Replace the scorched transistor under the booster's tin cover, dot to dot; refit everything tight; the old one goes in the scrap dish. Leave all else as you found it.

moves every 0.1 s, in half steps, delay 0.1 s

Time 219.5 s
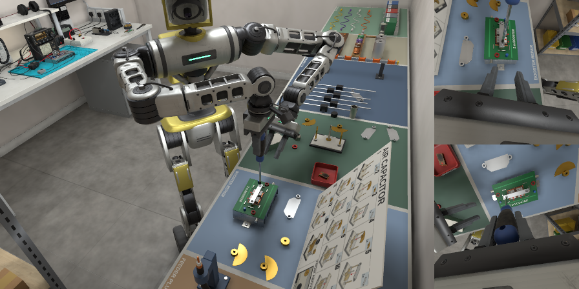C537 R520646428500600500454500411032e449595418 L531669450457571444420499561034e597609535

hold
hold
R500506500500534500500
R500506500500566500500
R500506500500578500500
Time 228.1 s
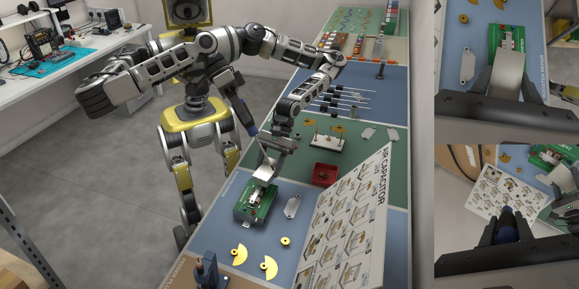C537 R510610413544574450501555583033e422586413 L525673430466581452418500557053e592620509

L462500449496480502500
L475500468498488502500e477512464
L487500485500494502500
hold
hold
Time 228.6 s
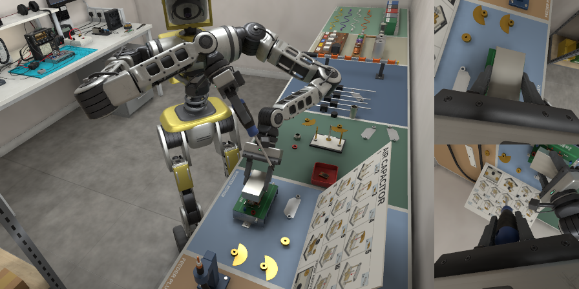C537 R510610413544574450501555583033e422586413 L516673417473579446410499543053e584626495

hold
hold
L502512496509500507500
L505520492517500513500
L503522492513500511500
L500522496505500506500
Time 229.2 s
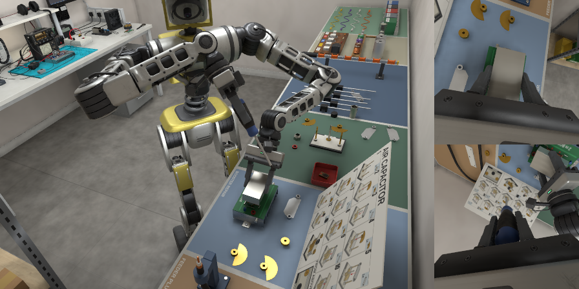C537 R510610413544574450501555583033e422586413 L516675416469581451410492543053e584626495

L500522500
L500520502
L500514502
L502506502
L504502504502500500500
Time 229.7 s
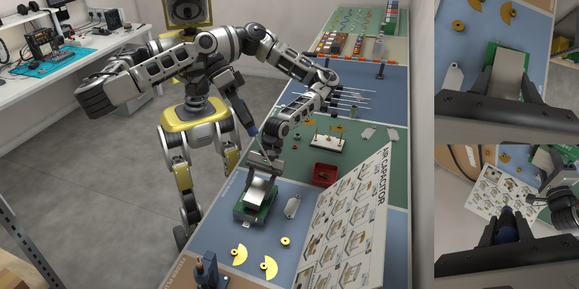C537 R510610413544574450501555583033e422586413 L516681416467582453410488543053e583628495

L503502506500500500500
L504502504496500502500
L502504504492500505500
L500502504494500503500
L496500502
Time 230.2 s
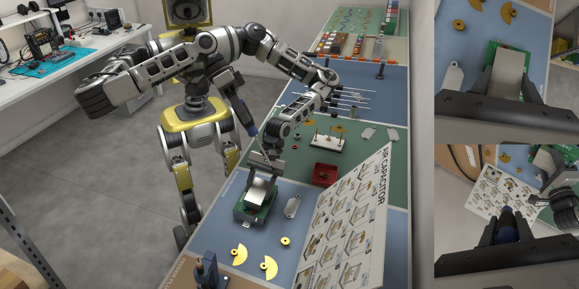C537 R510610413544574450501555583033e422586413 L517681417465579450411488543053e584629498

L494502502
L492502503500500498500
L494504503497500494500
L494504503495500490500
L494504503495500488500
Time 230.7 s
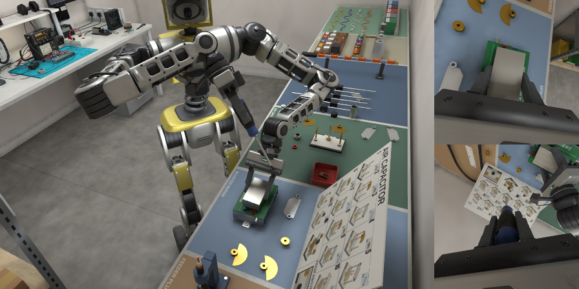C537 R510610413544574450501555583033e422586413 L516681417468579448410491543053e583630498

L496504502497500490500
L498504500498500496500
hold
L500502500
hold
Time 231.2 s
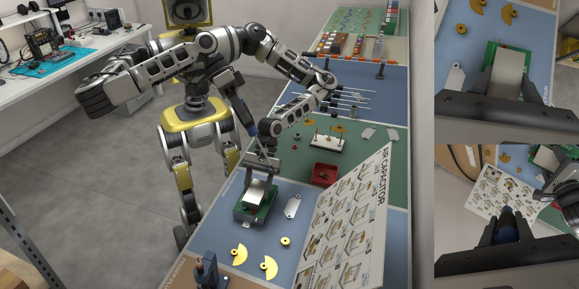C537 R510610413544574450501555583033e422586413 L516682417473579446410499543053e582631497

hold
L500506500
L500512500
L500518500
L500522500
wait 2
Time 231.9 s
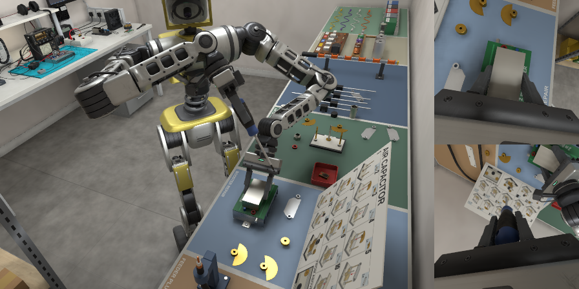C537 R510610414544574450501555583033e422586413 L516682417473579445410499543053e582631497

L500514500
L500508500
L498504500
L498500500
L498498500
L498496500
hold
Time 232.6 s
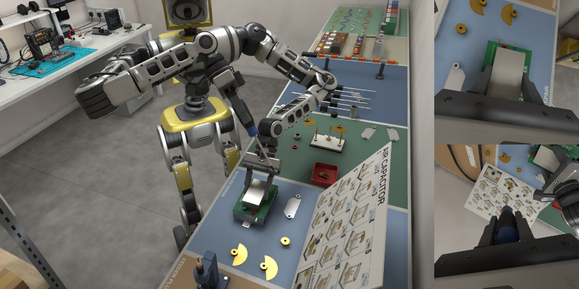C537 R510610413544575450501555583033e422586413 L516682417473579445410499543053e582631497

hold
L498496500502500500523
hold
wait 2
L504492504
L507474513e514480505
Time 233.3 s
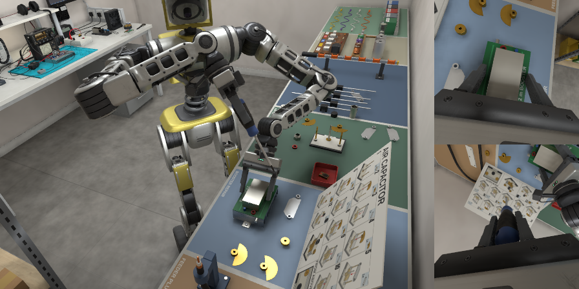C537 R510610413544574450501555583033e422586413 L516682417473580446410499543076e582631497

L512456519500498500500
L514446521502494504497
R500498502 L520434522505484510500
R502494506 L530418521510472521492
R503492508 L535408517514462527481
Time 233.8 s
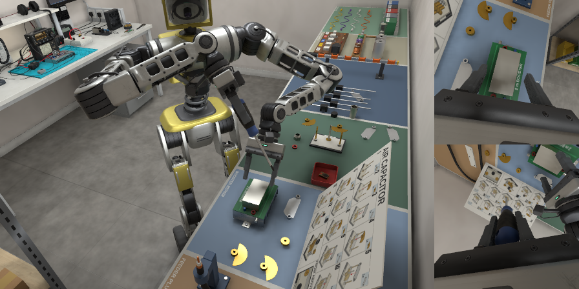C537 R510610414544574450501555584033e422585413 L520667423473579445407493535065e589623502

R503494508 L537404517516456531500e524456522
R503494506 L537402517517454532492
R503494508 L535404515517454532500
R503494508 L527410510517454534494
R503494508 L520418504517454534500
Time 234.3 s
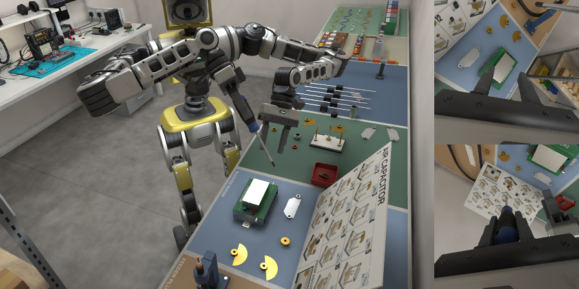C537 R511608416544574450501555583033e424584413 L530640427472579446408462491040e594612507

R503492508 L512426499517454532496
R501492508 L504432494517454532500
R501494508 L499438490517452534497
R503494508 L495442488517452534500
R505494508 L491446485517452532500e491474465
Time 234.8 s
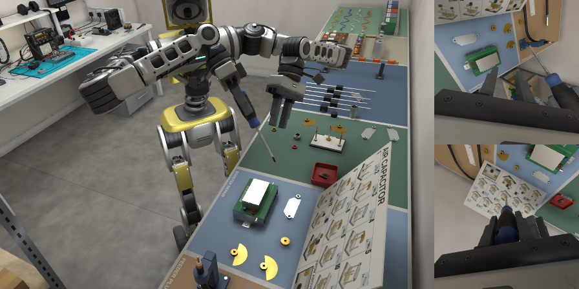C537 R512606418544574450501555583033e426582413 L532621426471580447438442447033e593606501

R503494508 L489450483517452532500
R501494508 L485454483517454532500
R503494508 L484458481517456532500
R503494506 L485466483514462527500
R502496504 L487474487510470519500
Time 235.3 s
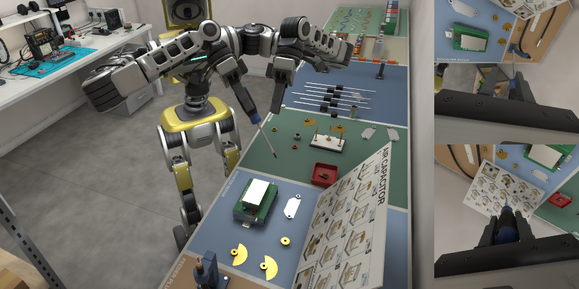C537 R513605420544574450501555583033e428581414 L528608421471580447485442420033e589601492

R500496504 L493484491507482511500
R500498502 L496494496502494504500
hold
hold
L500500500500500500500
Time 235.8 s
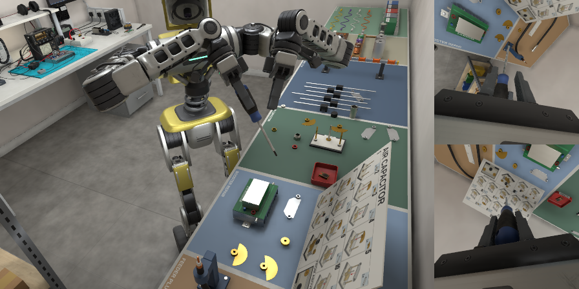C537 R513604421544574450501555583033e428581414 L527605420471580447498444417033e588599490

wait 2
L493516489
L486532481
L484540477
L484538477
L486532479
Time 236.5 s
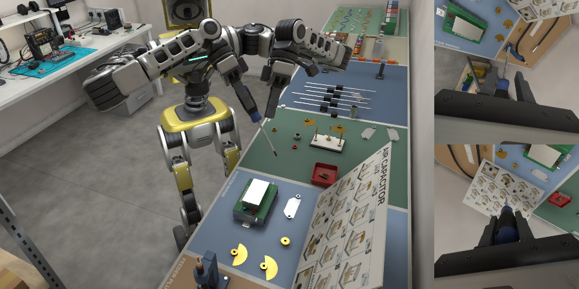C537 R513604421544574450501555583033e428581414 L524611416471580447499445417033e587602488

L490528481
L491526483
L493522485
L495512492
L498504498500500500467
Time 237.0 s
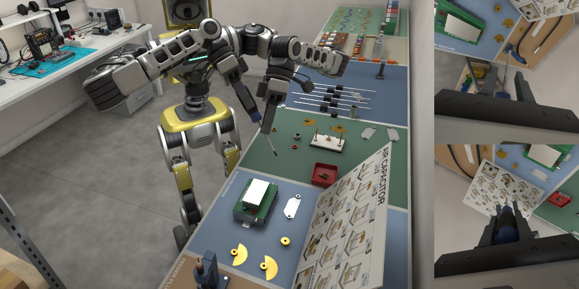C537 R513604421544574450501555583033e428581414 L521619411471580447498445417033e584606485

hold
hold
hold
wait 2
R500500500500500500523
hold
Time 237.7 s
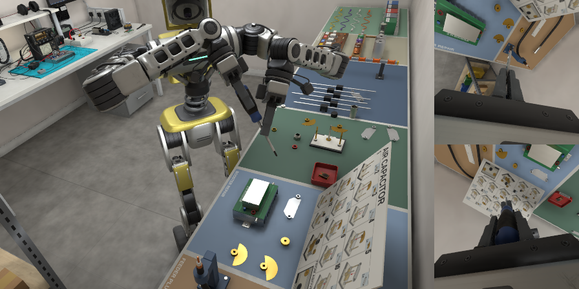C537 R513604421544574450502555583033e428581414 L521619411471580447499445417005e584606485

hold
hold
R496492506
R485476517
R476458528 L502500500
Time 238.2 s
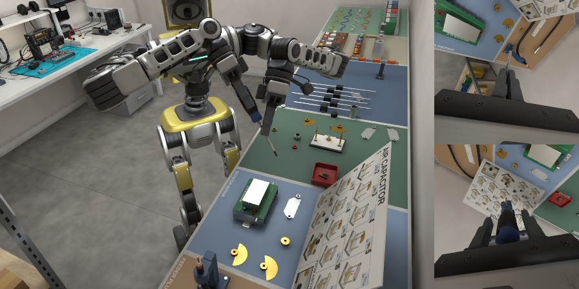C537 R512603422545574450502555583056e427579414 L521619411471580447498445417004e584606485

R467446537 L506502502498502500500
R469450536e489458511 L527510510495510494500
R480468522e487462511 L562522523489524483500
R491484511e493474509 L586530531486534479500
L596536534484538477500
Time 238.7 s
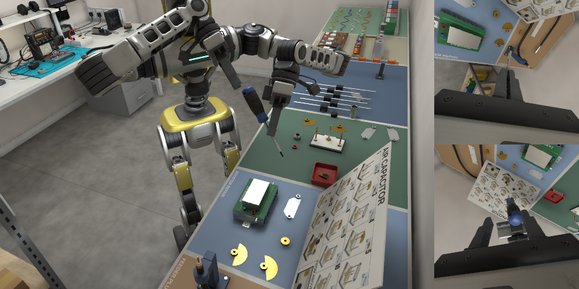C537 R506592429545574450502555583056e425570417 L530622414471579446483441421003e591608497

L597536536484538475500
R500500500 L597536536482538474500
L597536536482540472500
L600536534482540472500
L598538534482538472500
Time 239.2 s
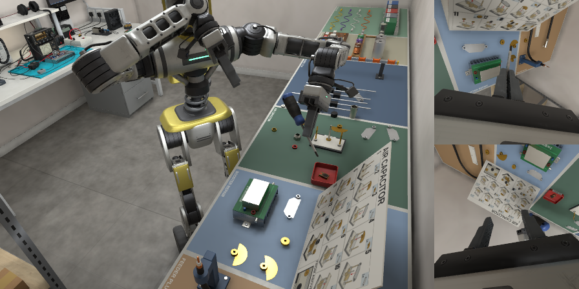C537 R506591430545574450502555583056e425570417 L555631423470577444447438442003e597609518

L595540536482538472500
L591548536482538472500
L585560535482538472500
L577568534482538472500
L571574534482538472500
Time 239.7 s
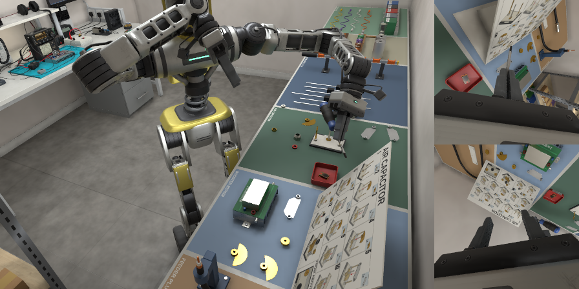C537 R506591430545574450502555583056e425570417 L582646434469575442416450480004e597606539

L569578534482536470500
L569578534482536470500
L569578534482536472500
L570578532482536472500
L568576532482536470500
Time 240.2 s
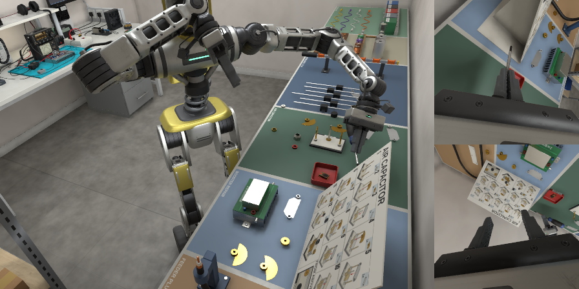C537 R505591430545574450502555583056e425570417 L600666442468574441406471514003e596608542

L564572531484534471500
L554566526486528477500e496530480
L541554519489520483500e496528480
L527542512493514487500
L513536507497508492500
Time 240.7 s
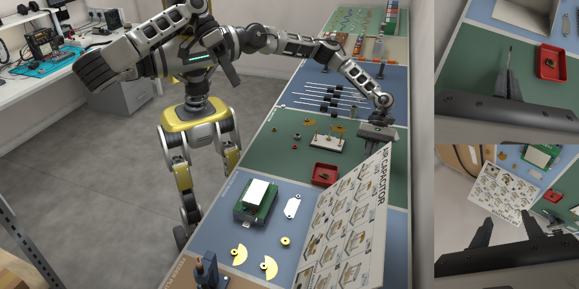C537 R506591430544574450502555583056e425570417 L617686450468572439410497544003e595618536

L506532502
L502530500
L502522500
L500510500
hold
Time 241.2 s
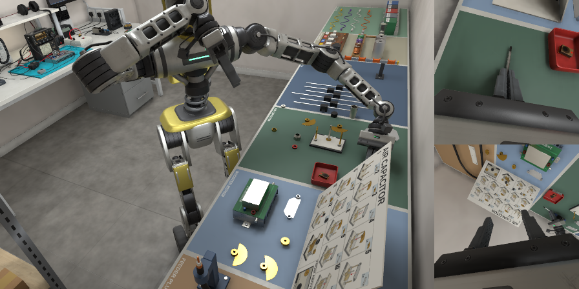C537 R506591430544574450502555583056e425570417 L618693451468572439411499546003e593622534

hold
hold
L500500500500502500529
hold
hold
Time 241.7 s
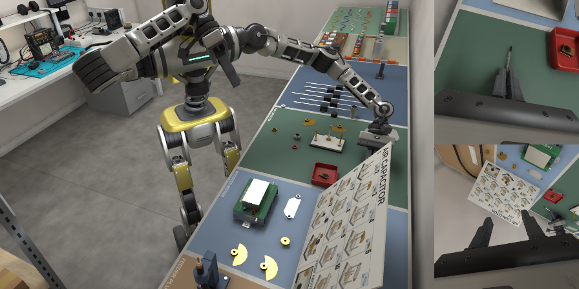C537 R506591430544574450502555583056e425570417 L618693451468573439411499546021e593622534

hold
L502490506
L507470515
L512450521500500500509
L512436519
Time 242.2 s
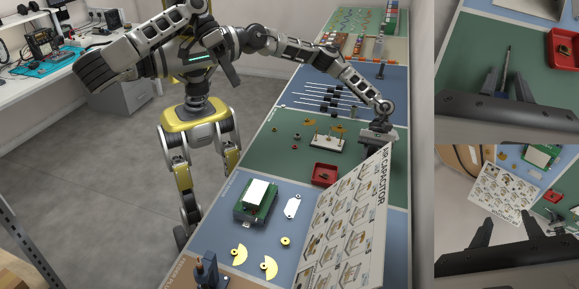C537 R506591430544574450502555583056e425570417 L619689453468573439411499546032e595618537

L511426513500500500521
L508418503
L504426498500500500509
L502446498
L502468498
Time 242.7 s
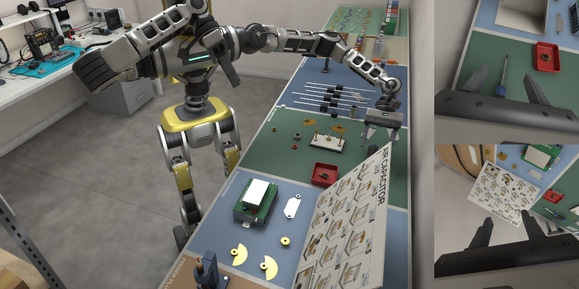C537 R505591430544574450502555583056e425570417 L621671455468573439411500546070e596609542

L502488500
hold
hold
hold
hold
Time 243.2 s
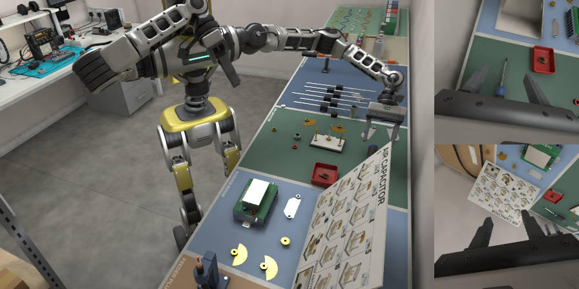C537 R506591430544574450502555583056e425570417 L622666455468573439411499546070e596607543

L500500500
hold
hold
hold
hold
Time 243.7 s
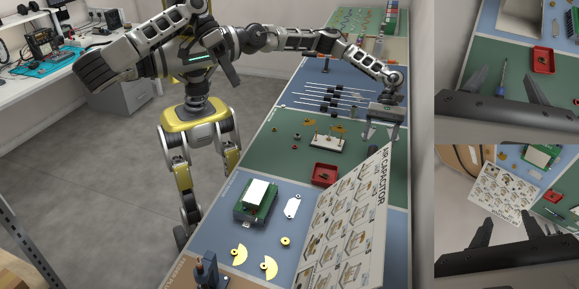C537 R506591430544574450502555583056e425570417 L622666455468573439411499546070e596608543

done
